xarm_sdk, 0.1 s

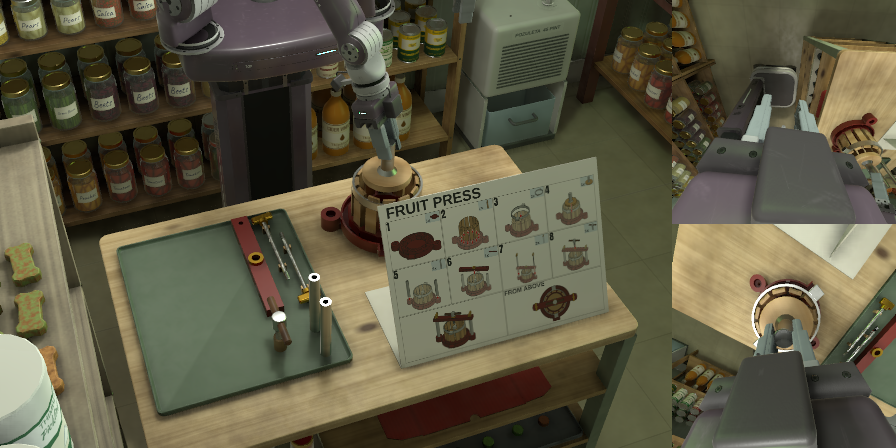R 421 104 1084, 24 20 -95, 63 -77 -1, 25. L 92 411 1136, 0 -1 -100, 99 -14 0, 36. Base. Camera 1646 -447 2173, -68 25 -69, 34 94 1
right.set_servo_cartesian([421.4, 103.8, 1083.6, -179.7, -17.9, 39.2])
right.set_gripper_position(229)
left.set_servo_cartesian([91.7, 411.4, 1135.9, 180.0, 0.3, 81.9])
left.set_gripper_position(323)
base.move(0.0, 0.0, 0.0)

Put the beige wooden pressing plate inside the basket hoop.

right.set_servo_cartesian([421.6, 104.9, 1064.6, -179.9, -18.5, 39.3])
right.set_gripper_position(3)
base.move(0.0, -0.1, 0.0)
